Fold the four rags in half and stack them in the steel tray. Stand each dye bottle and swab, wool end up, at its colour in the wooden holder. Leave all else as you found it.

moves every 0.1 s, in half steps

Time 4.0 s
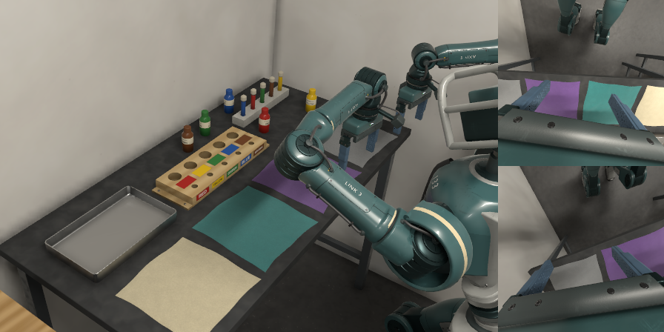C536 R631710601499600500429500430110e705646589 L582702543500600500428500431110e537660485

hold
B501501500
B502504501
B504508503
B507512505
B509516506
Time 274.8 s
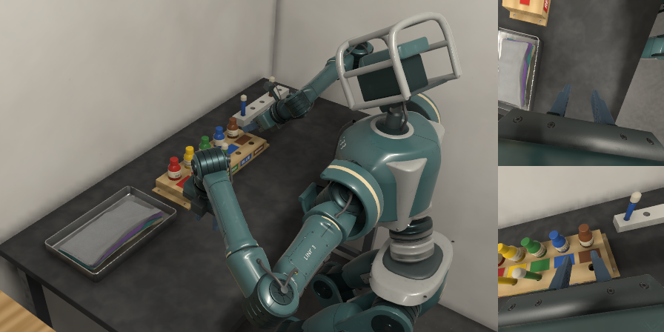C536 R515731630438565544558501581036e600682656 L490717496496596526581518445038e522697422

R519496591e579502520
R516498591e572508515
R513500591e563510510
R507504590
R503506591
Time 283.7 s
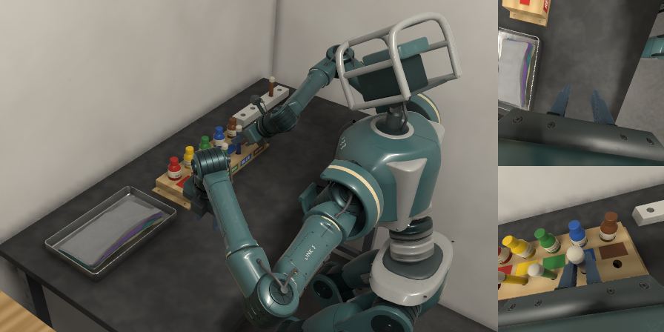C536 R504737618438565545558499581015e584684649 L490717496496596526581518445038e522697422

R500506500
R500506500
hold
hold
hold
R500506500
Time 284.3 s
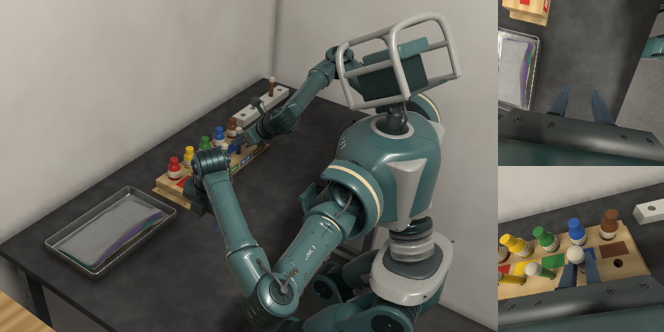C536 R504739618438565545558499581015e584685649 L490717496496596526581518445038e522697422

R500512500
R500518500
R500520500
R500518500
R500514500
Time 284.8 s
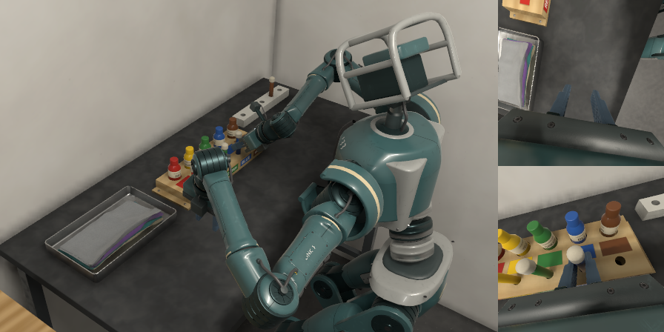C536 R504743618438565545558500581015e583687649 L490717496496596526581518445038e522697422

R500508500
hold
hold
R502500499500500500521
hold
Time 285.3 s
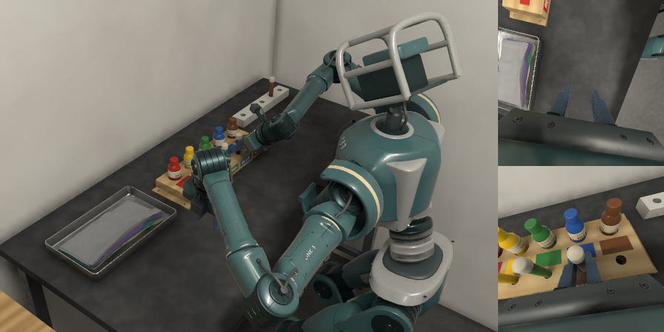C536 R504744618438565545558499581021e583688649 L490717496496596526581518445038e522697422

R500500500
hold
hold
hold
hold
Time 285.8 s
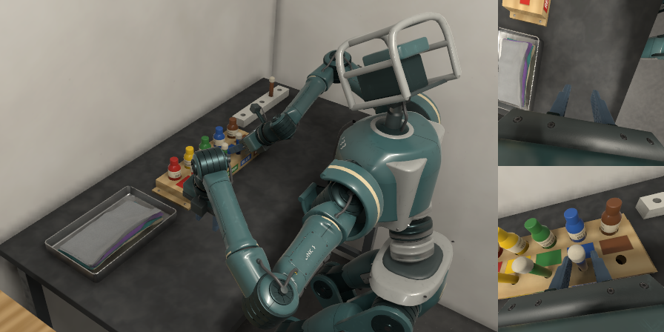C536 R504744618438565545558499581036e583688649 L490717496496596526581518445038e522697422

hold
hold
hold
hold
R508490494
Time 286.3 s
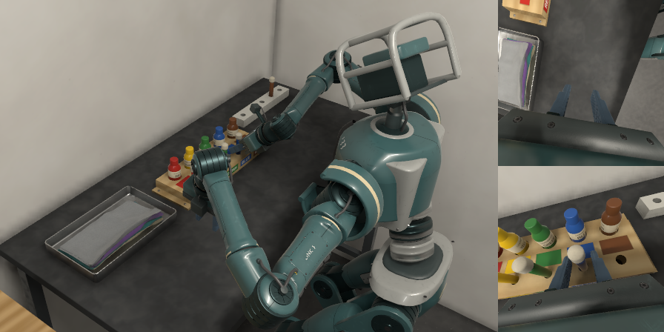C536 R504744618438565545558499581036e583688649 L490717496496596526581518445038e522697422

R517480486e502482499
R523474481
R527472483
R535470489
R543468498
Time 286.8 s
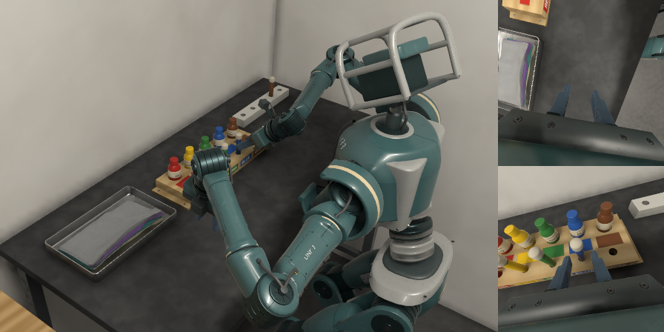C536 R512737614438565545558499581036e585683650 L490717496496596526581518445038e522697422

R541474521
R535482549
R533488574e589492535
R535490588e602496532
R534492591e604506525
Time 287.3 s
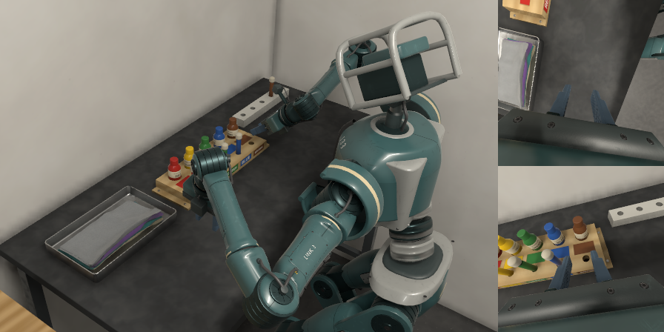C536 R522732629438564545558500581036e605681658 L490717496496596526581518445038e522697421

R533496590e605512519
R530496587e594514510
R528496586e588516505
R526498588e577514498
R527498589
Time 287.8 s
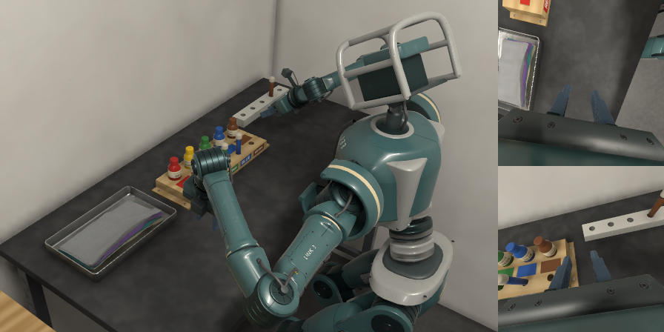C536 R530731653438564545558500581036e631685661 L490717496496596526581518445038e522697421

R525498589500500500500
R525498589
R525500589
R525500589
R527502589
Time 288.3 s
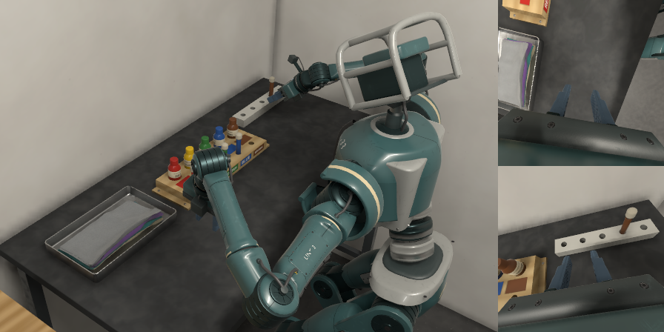C536 R536730678438564545558500581036e645689658 L490717496496596526581518445038e522697421

R530502589
R529504585e518500493
R524506576
R515506565
R506510555499500498500
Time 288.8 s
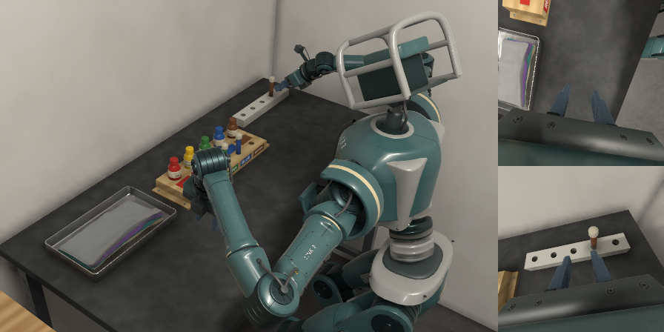C536 R543732701438564545558500581036e650690657 L490717496496596526581518445038e522697421

R497514544
R492520538
R489522530
R488520523
R493514511
